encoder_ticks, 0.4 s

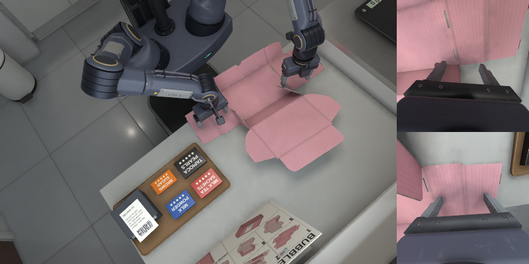R joints 10 47 33 114 -61 51 -107, 401 -98 15, 0 0 -100, -11 -99 0, 100. L joints 2 38 0 96 -23 47 -8, 497 216 49, 2 -7 -100, 37 93 -5, 80. Torso joints 478. Base. Camera 821 -305 1051, -37 12 -92, 61 78 -14
2160,2578,2427,3344,1356,2630,828,100,2069,2479,2049,3141,1789,2579,1961,80,478,0,0,2048

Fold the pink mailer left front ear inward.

2158,2593,2415,3344,1342,2619,838,100,2168,2378,2056,3245,1759,2511,1803,40,477,0,0,2048
